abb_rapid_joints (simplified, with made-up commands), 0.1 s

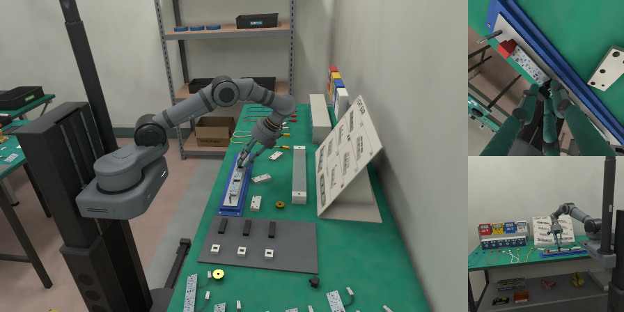R joints -65 43 60 60 -25 114 71, 409 323 64, -57 1 -82, 82 -1 -57, 26. Torso joints 797. Base. Camera 599 -778 734, -17 85 -50, 98 16 -7
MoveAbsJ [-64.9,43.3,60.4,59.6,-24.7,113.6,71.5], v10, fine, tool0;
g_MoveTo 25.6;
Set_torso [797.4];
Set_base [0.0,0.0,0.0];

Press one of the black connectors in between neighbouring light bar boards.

MoveAbsJ [-64.8,43.3,60.7,59.5,-24.7,113.4,71.6], v20, fine, tool0;
g_MoveTo 0.0;
